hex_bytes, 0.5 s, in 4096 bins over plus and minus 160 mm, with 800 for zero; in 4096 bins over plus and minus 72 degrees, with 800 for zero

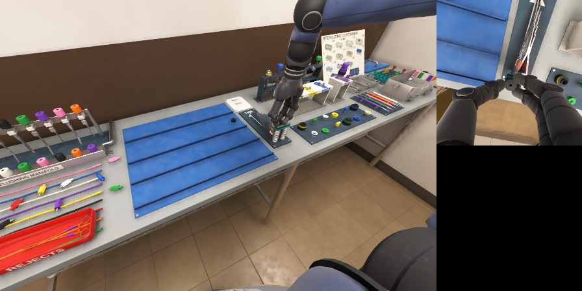R 243 415 571, 0 100 1, 80 0 60, 13, tips 0 -19 176, 15 17 178, -15 16 178. Base. Head -14 44. Camera 537, 0 70 71, 100 0 0

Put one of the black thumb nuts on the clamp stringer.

8228108028067FBD7DFFF800800800800800800800800800800800800800800
